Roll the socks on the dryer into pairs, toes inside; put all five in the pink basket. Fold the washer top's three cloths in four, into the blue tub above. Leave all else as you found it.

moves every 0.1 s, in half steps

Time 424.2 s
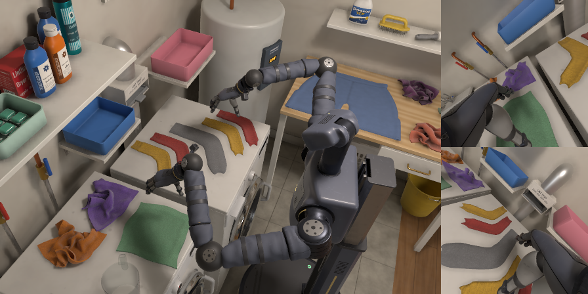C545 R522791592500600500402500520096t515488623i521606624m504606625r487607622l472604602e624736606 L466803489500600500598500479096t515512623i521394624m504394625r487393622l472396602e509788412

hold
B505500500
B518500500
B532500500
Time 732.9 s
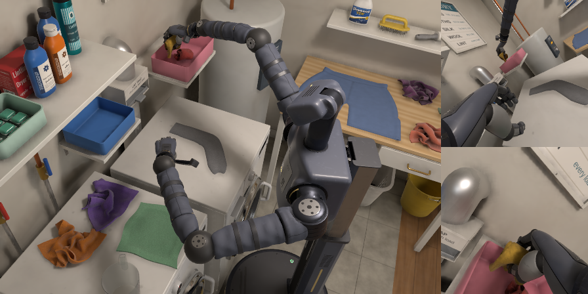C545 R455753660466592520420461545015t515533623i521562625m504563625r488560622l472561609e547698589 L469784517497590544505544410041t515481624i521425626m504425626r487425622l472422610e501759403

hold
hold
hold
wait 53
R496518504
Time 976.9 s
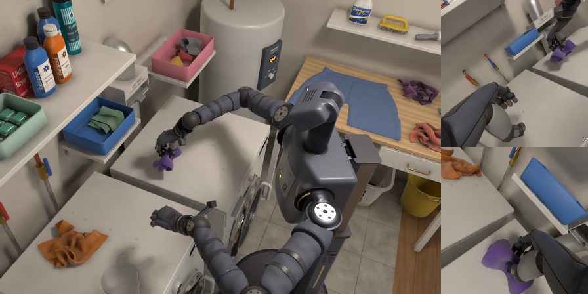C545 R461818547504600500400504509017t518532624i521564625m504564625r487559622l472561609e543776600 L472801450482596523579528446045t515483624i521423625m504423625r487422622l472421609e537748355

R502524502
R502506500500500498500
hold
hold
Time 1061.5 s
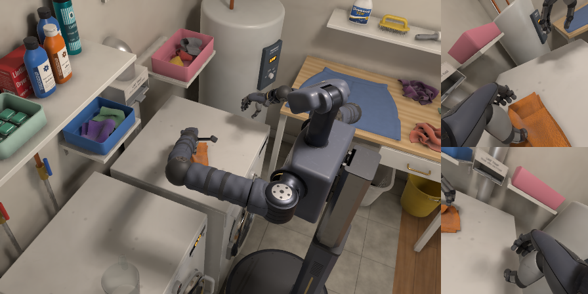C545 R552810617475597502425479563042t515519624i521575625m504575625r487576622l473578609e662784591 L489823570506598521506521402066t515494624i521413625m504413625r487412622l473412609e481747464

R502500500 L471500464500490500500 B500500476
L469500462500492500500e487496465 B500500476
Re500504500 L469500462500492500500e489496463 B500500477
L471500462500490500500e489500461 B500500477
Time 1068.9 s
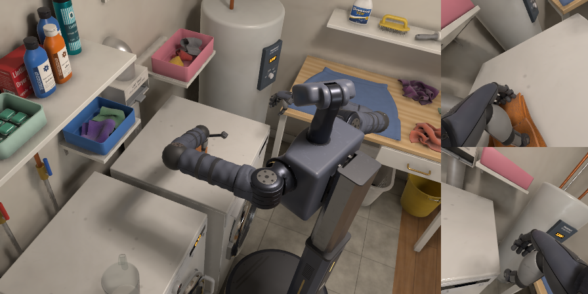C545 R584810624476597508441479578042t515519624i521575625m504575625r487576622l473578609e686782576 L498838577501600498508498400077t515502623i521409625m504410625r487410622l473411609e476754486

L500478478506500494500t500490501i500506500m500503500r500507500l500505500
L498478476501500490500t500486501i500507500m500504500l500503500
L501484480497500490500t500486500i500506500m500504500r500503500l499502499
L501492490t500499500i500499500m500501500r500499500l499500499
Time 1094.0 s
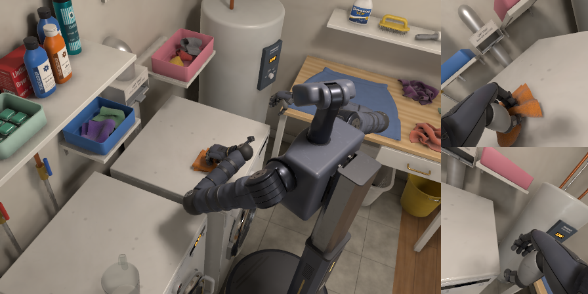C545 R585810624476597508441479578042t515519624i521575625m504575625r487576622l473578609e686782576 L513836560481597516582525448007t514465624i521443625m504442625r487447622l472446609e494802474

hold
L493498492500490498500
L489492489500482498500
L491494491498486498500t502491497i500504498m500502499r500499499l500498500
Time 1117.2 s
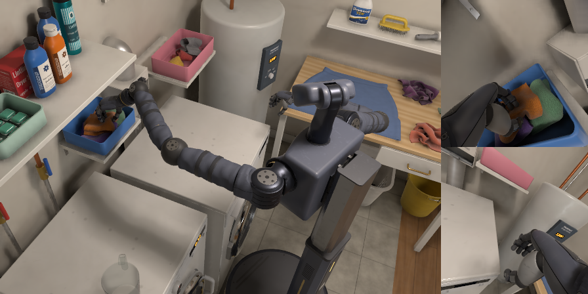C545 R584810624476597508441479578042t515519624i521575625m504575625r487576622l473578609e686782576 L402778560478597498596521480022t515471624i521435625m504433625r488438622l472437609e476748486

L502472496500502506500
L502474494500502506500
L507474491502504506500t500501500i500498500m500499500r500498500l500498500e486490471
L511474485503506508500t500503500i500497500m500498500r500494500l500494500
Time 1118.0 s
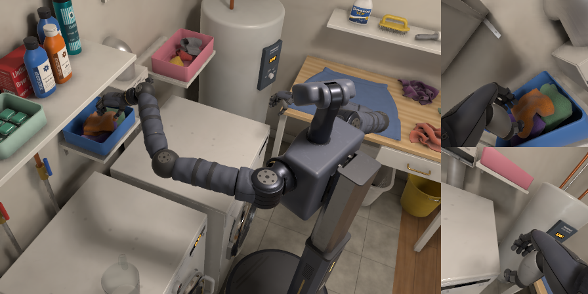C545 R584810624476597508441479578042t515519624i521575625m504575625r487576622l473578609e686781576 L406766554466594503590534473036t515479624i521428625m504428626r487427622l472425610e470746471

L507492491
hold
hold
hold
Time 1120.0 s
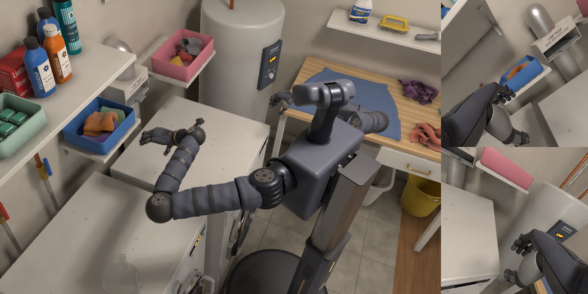C545 R584810624476597508441479578042t515519624i521575625m504575625r487576622l473578609e686781576 L454784527461591513584541464082t515502624i521405625m504405626r487404622l472405607e469757434

L515512491l500497499
hold
hold
hold
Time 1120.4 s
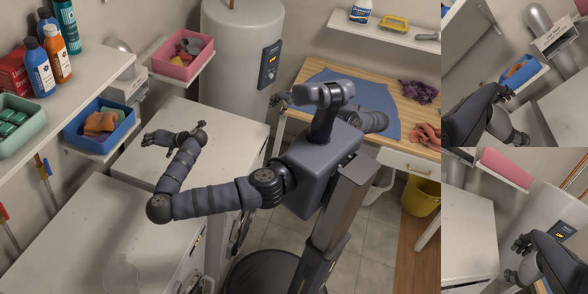C545 R584810624476597508441479578042t515519624i521575625m504575625r487576622l473578609e686781576 L455785526462591513584540464084t515503624i521404625m504404626r487403622l472403606e469757433

hold
hold
hold
hold
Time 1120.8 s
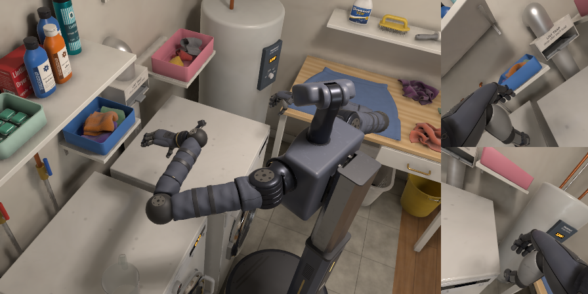C545 R584810624476597508441479578042t515519624i521575625m504575625r487576622l473578609e686781576 L455785526462591513584540464084t515503624i521404625m504404626r487403622l472403606e469757434

hold
hold
hold
hold
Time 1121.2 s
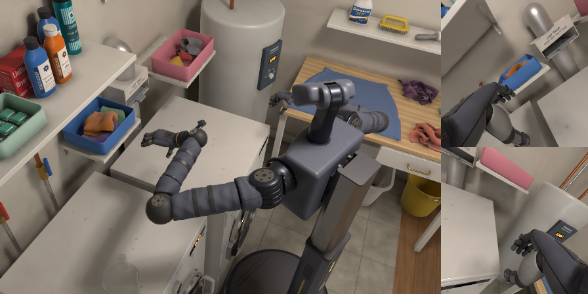C545 R584810624476597508441479578042t515519624i521575625m504575625r487576622l473578609e686781576 L455785526462591513584540464084t515503624i521404625m504404626r487403622l472403606e469757434

done
